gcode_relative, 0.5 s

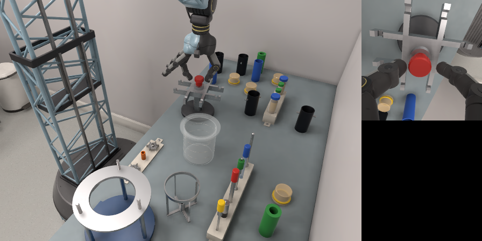R 495 160 175, 0 0 -100, -95 -31 0, 46, tips 0 -36 176, 30 125 157, 0 33 179, -30 124 157. Base. Camera 917 -676 746, -39 65 -65, 86 51 0

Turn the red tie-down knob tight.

G91 G1 X-1.0 Y0.3 Z-0.1 A-0.1 B-0.2 C48.2 S46.1
